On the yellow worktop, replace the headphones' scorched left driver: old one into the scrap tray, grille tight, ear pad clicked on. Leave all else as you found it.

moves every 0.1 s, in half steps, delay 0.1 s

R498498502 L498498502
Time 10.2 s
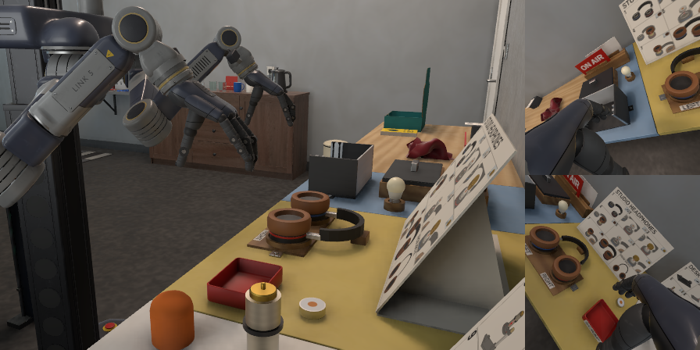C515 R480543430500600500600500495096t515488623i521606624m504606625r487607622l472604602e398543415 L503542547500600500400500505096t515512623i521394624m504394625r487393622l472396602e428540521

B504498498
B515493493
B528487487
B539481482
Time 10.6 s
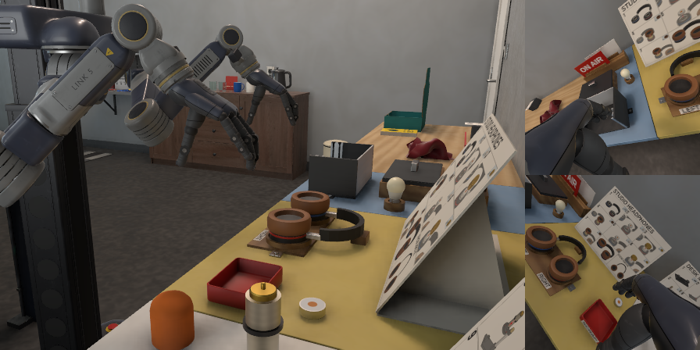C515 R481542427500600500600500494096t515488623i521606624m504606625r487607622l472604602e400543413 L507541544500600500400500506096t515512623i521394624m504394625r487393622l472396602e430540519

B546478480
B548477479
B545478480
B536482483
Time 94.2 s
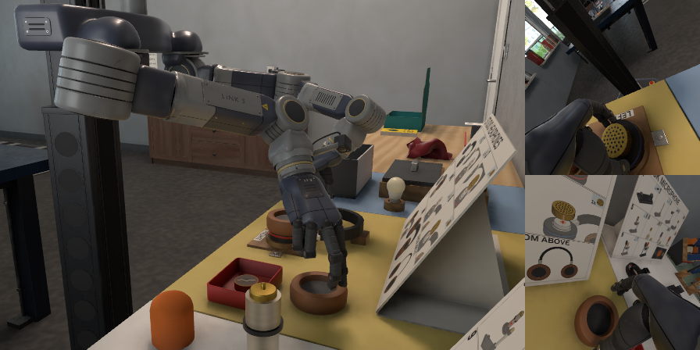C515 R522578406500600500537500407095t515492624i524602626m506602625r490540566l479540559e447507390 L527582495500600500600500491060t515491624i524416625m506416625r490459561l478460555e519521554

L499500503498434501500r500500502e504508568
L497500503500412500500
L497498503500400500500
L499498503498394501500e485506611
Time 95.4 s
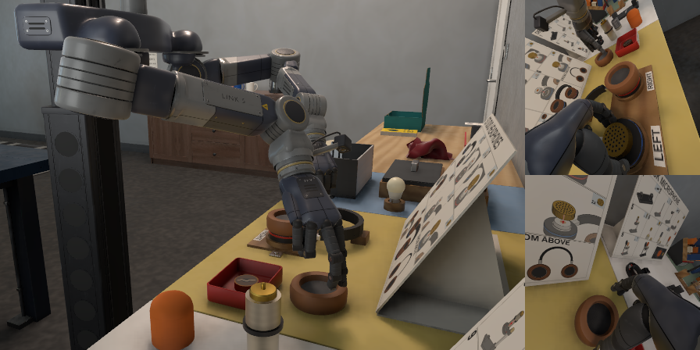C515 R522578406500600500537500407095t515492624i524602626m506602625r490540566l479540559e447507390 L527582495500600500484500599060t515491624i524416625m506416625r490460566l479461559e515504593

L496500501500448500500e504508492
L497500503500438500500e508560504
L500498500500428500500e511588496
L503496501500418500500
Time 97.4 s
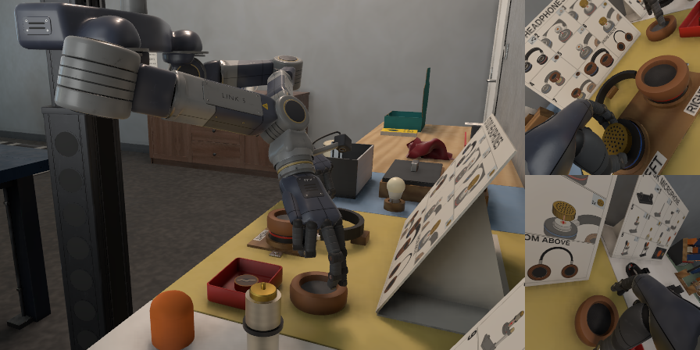C515 R522578406500600500537500407096t515491624i524602625m506603625r490540566l479540559e447507390 L527581495500600501435499576044t516482624i524422625m506423625r491460558l479460553e516509591

L499500503498558501500r499499499l500499499
L499502503498556501500
L500500500500558500500e499572515
L500500500500562500500r500499499e498608507
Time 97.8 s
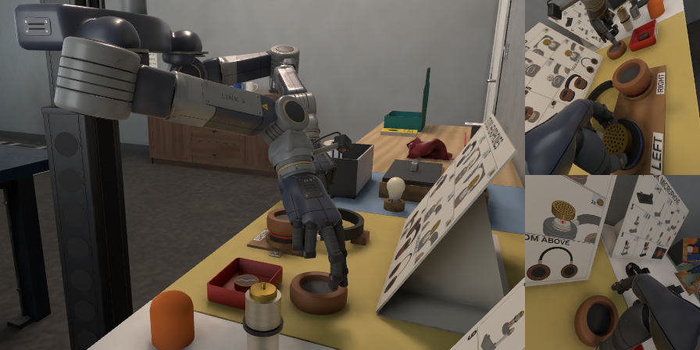C515 R522578406500600500537500407096t515488623i524604625m507606625r490540566l479540559e447507390 L527581495500600500476500597044t515482624i524422625m506423625r490459557l478458551e514505594

L498500501498566501500e496612493
R498510501 L499500503500578500500e499598466
R500528500 L499502503501594497500
R500538500 L498502501499596498500
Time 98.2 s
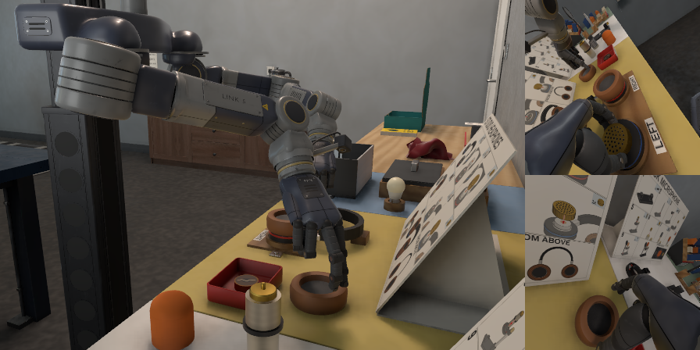C515 R522579406500600500537500407096t515488623i524604625m507606625r490540566l479540559e447508390 L527581495499600500527500596044t515482624i524422625m506423625r490458556l478458551e514527592

R500536500 L498502501500586500500e521496419
R498528501 L496500501500572500500
R496520501t500502501i500499500m500499500 L497500503501560497500
R497510503t500506502i500498501m500498501 L497500503501548497500
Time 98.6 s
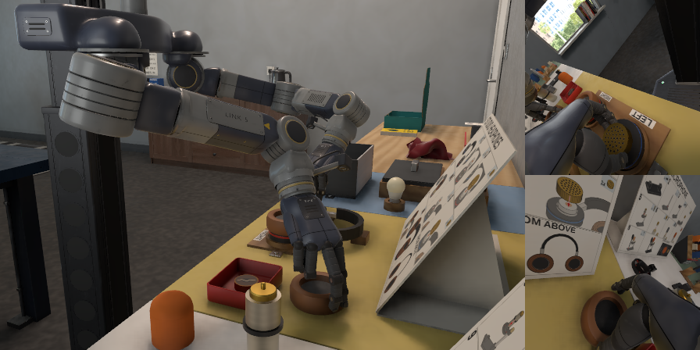C515 R522587406500600500537500407096t515488623i524604625m507606625r490540566l479540559e448512390 L527581495499600499579501561044t518482624i524422625m506423625r490458556l478458551e517529577

Rt500519504i499492502m500491501r500500498l500500498 L497500503502540499500t499459485r500499499
Rt501535504i499486503m500483501r500500497 L496500506502532499500e504486463
Rt501542501i499480503m500480499l500500497 L496500508502526499500t492459485i499523495
Rt501530502i499484503m500488500r500500497 L496500508502518499500
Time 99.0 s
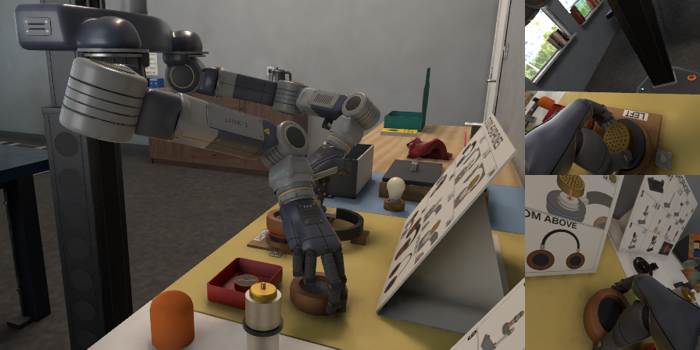C515 R522588406500600500537500407092t515494625i524601626m506601626r490540565l479540559e448513390 L527581494499600499593501537043t524482624i522422625m504425625r490458556l478458551e519527567

Rt501520502i499485503m500490500r500500497l501501498 Lt488459485m502517494
Rt501512501i499490502m500493500l501501498 Lt486459485
R499500503t501506501i499493502m500496500r500500497l501501498
Rt501502501i499496501m500499500l500500498 Lt488460485i500521495
Rt501517502i499487502m500493500r500501497l500500498 Lt495481496i500510499m501508498
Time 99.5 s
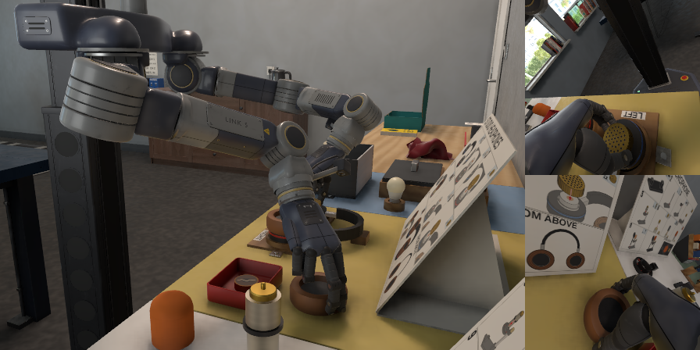C515 R522588406500600500537500407086t515498626i524600626m506598626r490540561l479541555e449513390 L527581494499600499595501530043t524482624i522423625m504425625r490457556l478458551e519527566

Rt502536501i498477503m500485500 Lt501500500i500499500m500501500
Rt503548499i498474503m500482499l500501498 Lt501502500i500498500m500499500
Rt503548498i498474502r499501498 Lt500503500i500497500m500497500
Ri498474502 L499502504499504498500t500503500i500496500m500496500
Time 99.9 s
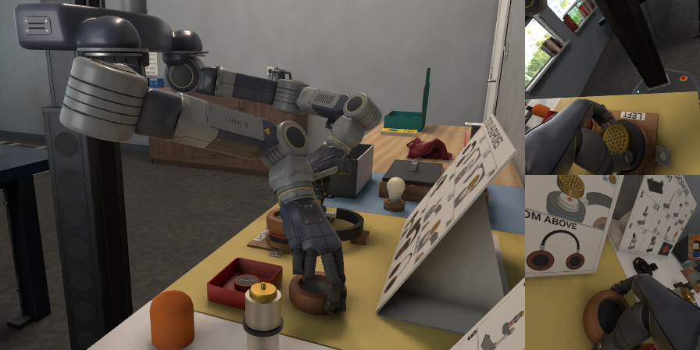C515 R522588406500600499537499407086t515496625i524600626m506595626r491541558l479541553e449513390 L527581494499600499596501529046t525484624i522421625m504424625r490457556l478458551e519527566

Ri498474502 Lt497510500i500492500m501491500r500502502l500501502
Ri497474502r500501499l500500499 Lt494508500i501493500m502491500r500501503l500501503
Lt492505500i501497500m502495500r500502507l501503504
Lt493501500l501501505
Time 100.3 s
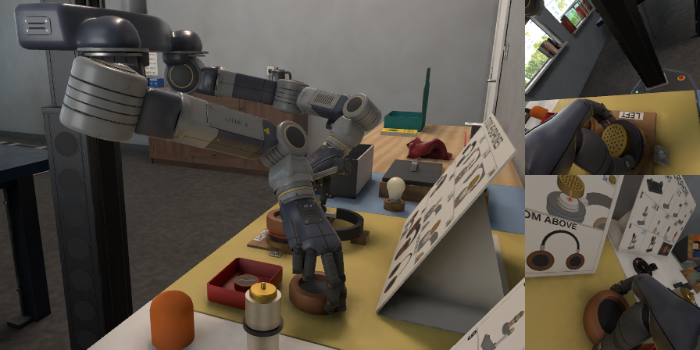C515 R522588406500600499537499407085t515497625i524599626m506595626r490542557l478542552e449513390 L527582495499600499596501528058t524490624i522415625m504417625r490458557l478459552e519527565

Li501501500
R497492503 L499480503500494500500i501501500r500500502l500500503
R497478505 L499454503500486500500t499499500r500500502
R498456507 L500434506500468500500r500500502l500500502e504472537
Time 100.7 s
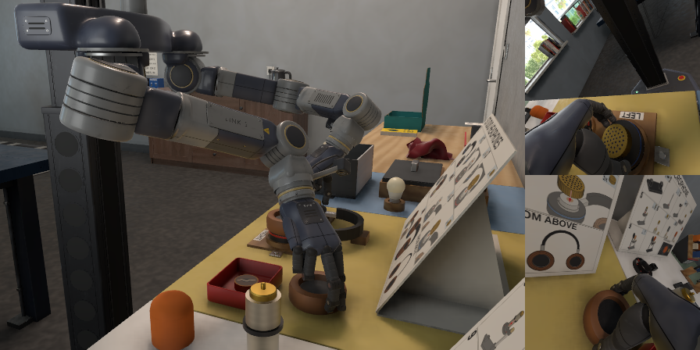C515 R522587406500600500537500407085t515497625i524599626m506595626r490542556l478541551e448513390 L527580495499600499596501529063t516493624i523414625m506414625r490460563l479460557e519526566

R499438509 L503424514500448500500t499501500i500499500m501499500r500500502
R500428525500498500500e503464501 L512430534500436500500t499505500i500495500m501495500r500500502
R502424548500492500500e518460509 L521448556500432500500
R505440572500486500500e532472512 L529464574500432500500m500496500
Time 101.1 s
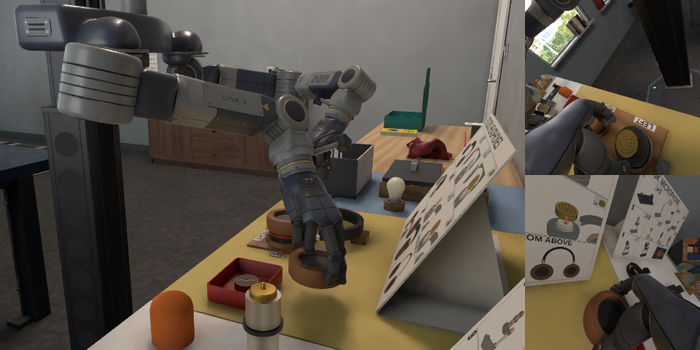C515 R522576408500600500537500407085t514497625i524599626m506595626r490542556l478541551e448507391 L529565498500600500580500560065t515493624i524413626m506413625r490460565l478460559e519521579

R506466593500480500500e549486519 L533476586498432501500
R507486601500478500500e558498522 L535480592498432501500
R506496604500476500500e561500526 L535478592501432502500
R506500606500476500500e568502534 L537478591500432500500
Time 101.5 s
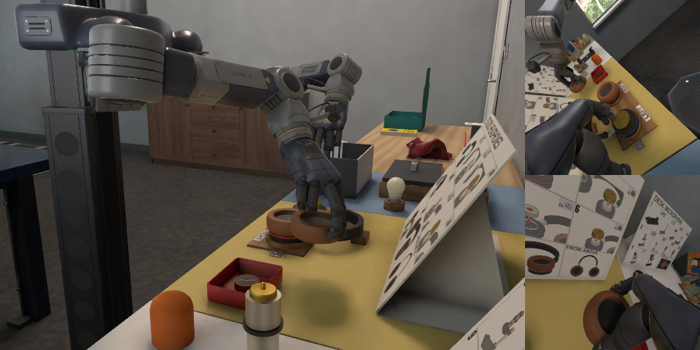C515 R524567427500600500550500413085t514497625i524599626m506595626r490542556l478541551e457503394 L536559516500600499539501592072t515497624i524410625m507409625r490460566l478460559e510519604

R506500604500476500500t505546498i497475502r500501500e571504541 L535480590500432500500
R506498604500476500500e570508546 L534480588500434500500
R506498604502476499500e569508553 L533480584500438500500
R508500603502476499500e565506556 L528484571500446500500
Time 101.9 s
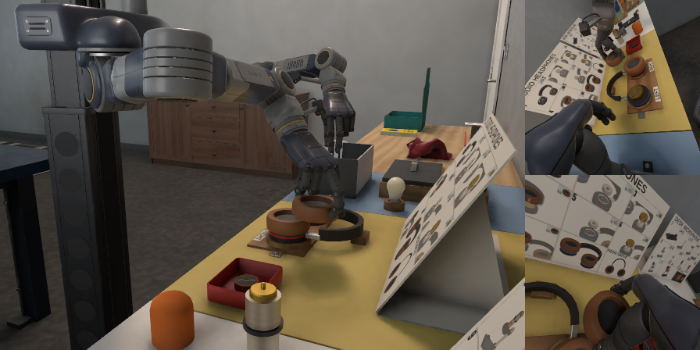C515 R526567450500600499565499424085t515497625i524599626m506595626r490543556l478541551e472504402 L545555535500600499487501599072t515497624i524410625m506409625r490460566l478460559e497515621

R507500601500476500500e562502559 L521488554500458500500
R506502597501478502500e559508562 L513492533502474499500
R504506594500480500500e553510562
R504510579502482499500e541510558
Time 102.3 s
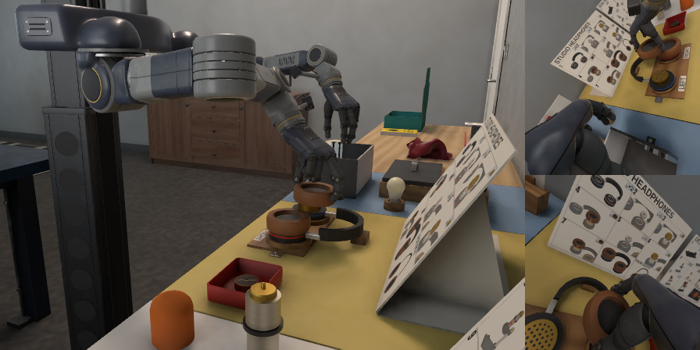C515 R528567473500600499577500437085t516497625i523599626m506594626r490543556l478541551e486505415 L550552548500600499456501590072t515497624i524410625m506409625r490460566l478460559e488510628

R503510558502488499500e527508543
R501506534502492499500t502546498i498475502e516506528
R498502511e505506509
L496498499500500500500
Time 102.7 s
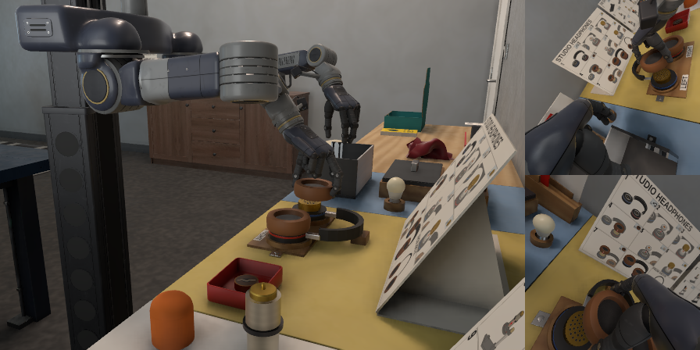C515 R529569486500600500583500445085t515497625i523599626m506594626r490543556l478541551e493506425 L551552548500600500456500590072t515497624i524410625m506409625r490460566l478460559e488510628

hold
hold
hold
hold
R497500497 L499500496
